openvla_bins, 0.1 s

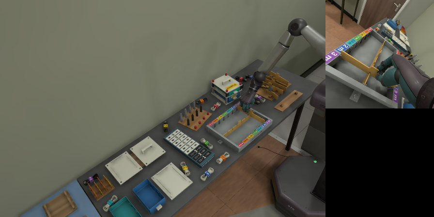R 562 13 1745, 8 79 60, -76 44 -47, 0, tips 14 40 123, 23 52 125, 6 52 125, -10 43 56, -22 42 51. Base. Camera 1298, -12 -74 -66

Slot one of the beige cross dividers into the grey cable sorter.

128 129 130 128 128 128 0 128 128 128 128 128 128 128 128 128 128 128 128 128 128 128 128 128 128
